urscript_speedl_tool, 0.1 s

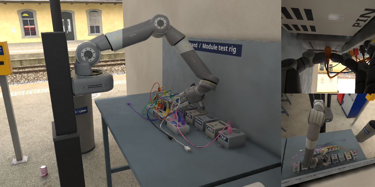R 270 471 1345, -30 66 69, -92 -2 -39, 9, tips 0 -18 157, 30 94 176, 0 15 160, -30 95 176. Base. Camera 554, -1 28 96, 100 3 0

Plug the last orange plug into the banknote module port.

speedl(in_tool([0.019, -0.001, 0.014, 0.00, 0.00, 0.00]), a=5)
rq_move(255)
set_thumb([0.000, 0.000, 0.000])
set_index([0.000, 0.000, 0.000])
set_middle([0.000, 0.000, 0.000])
set_ring([0.000, 0.000, 0.000])
set_base([0.000, 0.000, 0.00])
